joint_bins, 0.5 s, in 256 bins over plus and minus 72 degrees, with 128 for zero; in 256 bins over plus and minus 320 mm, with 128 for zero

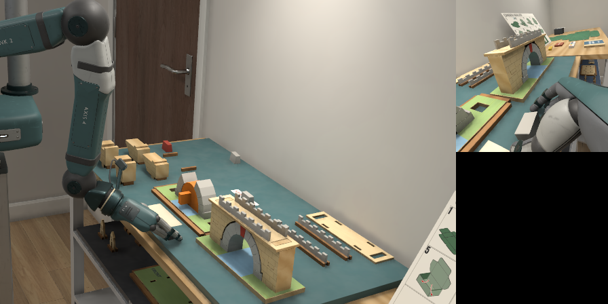R joints -61 65 124 -69 64, 276 463 32, -20 76 -62, 97 26 0, 37, tips 15 11 125, 15 83 126, 6 43 74. Torso joints 731. Base. Camera 1546 25 732, -86 39 -35, 39 92 7

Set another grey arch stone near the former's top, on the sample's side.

129 127 128 129 127 62 128 132 128 128 124 128 128 128 128 128 128 128 128
